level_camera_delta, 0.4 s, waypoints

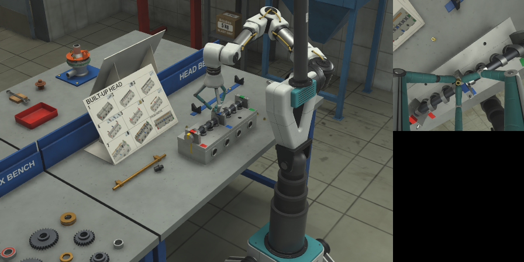R 57 1267 2089, 0 100 0, 97 0 -23, 15, tips 0 -14 167, 12 7 168, -12 7 168. Base. Camera 1388, -1 54 84, 100 2 0

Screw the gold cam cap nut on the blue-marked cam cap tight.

R500501499500444500489t500502500i493496500m507496500 B500500500
